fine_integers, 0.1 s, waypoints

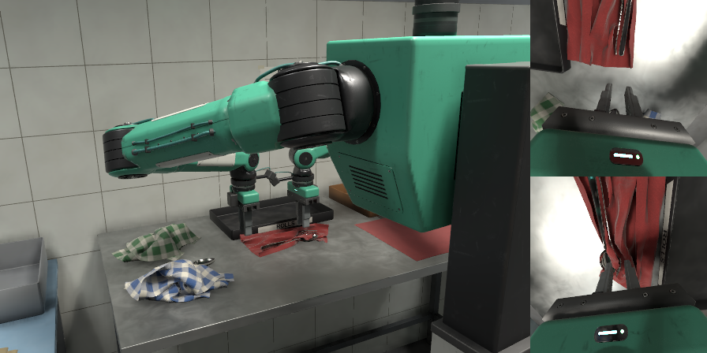R 570 -75 57, -1 0 -100, 100 -3 -1, 22. L 558 129 83, 0 -1 -100, -100 9 0, 24. Base. Camera -508 642 567, 85 -46 -27, -48 -87 -3
56972,-7494,5718,-22493,-21852,166,2168,55773,12851,8295,21138,-23188,159,2416,0,0,0

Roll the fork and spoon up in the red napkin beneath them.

56972,-7494,5518,-22494,-21850,165,2168,55849,12878,8253,21105,-23149,38,2416,1,1,0
